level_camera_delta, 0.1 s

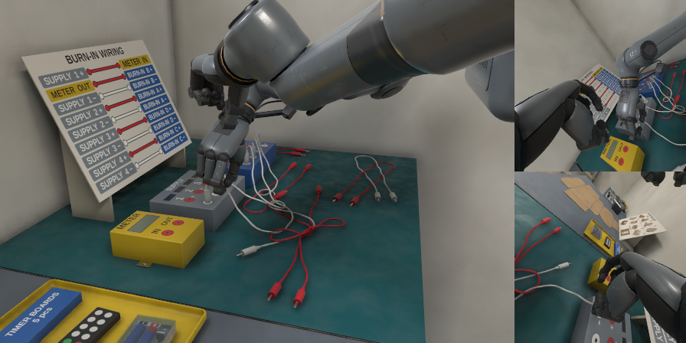R -67 332 793, -13 99 3, -45 -4 -89, 7, tips 17 29 108, 25 63 109, 6 44 75, -13 40 66. L -60 164 687, -20 90 40, 42 45 -79, 7, tips 17 -30 108, 25 -63 109, 6 -44 75, -13 -40 66. Base. Camera 424, 0 35 94, 100 0 0

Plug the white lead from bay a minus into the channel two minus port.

R509503488499482507501t500500500i500500500m500500499r500500500 L500500500500500500501t500500500i500500500m500500500r500500500 B500500500
